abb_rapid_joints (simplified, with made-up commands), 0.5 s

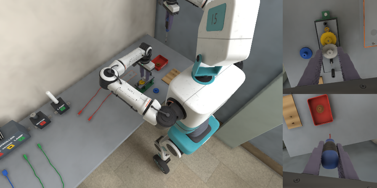R joints 117 32 -101 59 -73 105 -49, 560 -281 299, -1 -1 -100, 97 -26 0, 29. L joints 103 20 -102 100 -80 80 -5, 425 43 114, 0 0 -100, 99 13 0, 36. Torso joints 383. Base. Camera -110 484 1006, 42 -32 -85, -63 -78 -2
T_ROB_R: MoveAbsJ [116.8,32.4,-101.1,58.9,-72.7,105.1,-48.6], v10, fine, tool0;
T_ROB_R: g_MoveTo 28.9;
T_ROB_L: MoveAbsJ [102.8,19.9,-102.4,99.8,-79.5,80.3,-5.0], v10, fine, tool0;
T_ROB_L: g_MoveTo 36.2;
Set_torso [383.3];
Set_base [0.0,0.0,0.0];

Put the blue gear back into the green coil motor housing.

T_ROB_R: MoveAbsJ [116.8,32.3,-101.1,58.8,-72.7,105.1,-48.6], v10, fine, tool0;
T_ROB_R: g_MoveTo 0.0;
T_ROB_L: MoveAbsJ [107.8,16.7,-99.4,109.7,-75.4,80.6,7.7], v200, fine, tool0;
Set_base [0.0,-0.1,0.0];
